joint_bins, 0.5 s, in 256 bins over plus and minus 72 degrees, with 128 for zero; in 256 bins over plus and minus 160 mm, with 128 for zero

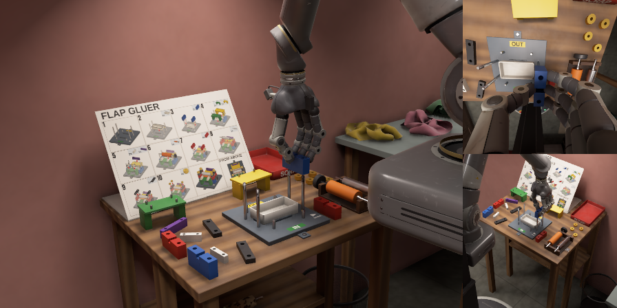R joints -13 32 -29 112 7 47 57, 547 -106 163, -1 -4 -100, -11 -99 5, 16, tips 0 -20 175, 30 20 178, 0 18 178, -30 19 178. Torso joints 797. Base. Camera -238 735 547, 74 -60 -32, -64 -77 -4

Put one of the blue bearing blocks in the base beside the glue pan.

129 129 129 129 130 126 127 2 128 128 128 128 128 128 128 128 128 128 128 128 128 128 128 128
